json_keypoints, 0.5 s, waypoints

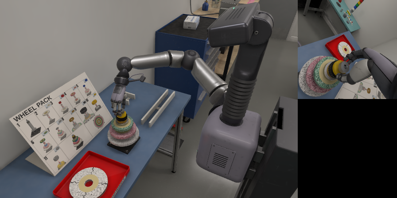R 500 -41 202, 0 -1 -100, -16 99 -1, 38, tips 13 14 104, 20 64 105, 5 64 105, -8 34 55. Base. Camera 38 558 806, 38 -71 -59, -88 -47 0
{"arm": {"points": [499.8, -40.3, 322.2, 504.3, -69.4, 202.4, 495.0, -12.5, 202.1], "thumb": [12.7, 13.9, 104.1], "index": [20.4, 64.3, 105.3], "middle": [4.8, 63.9, 105.0], "ring": [-8.4, 34.1, 55.0]}, "base": [0.0, 0.0, 0.000]}

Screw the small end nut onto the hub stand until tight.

{"arm": {"points": [499.6, -39.4, 321.3, 524.1, -54.3, 201.2, 474.7, -23.7, 201.4], "thumb": [12.7, 14.0, 104.1], "middle": [4.8, 64.3, 105.0], "ring": [-8.4, 34.1, 55.1]}}
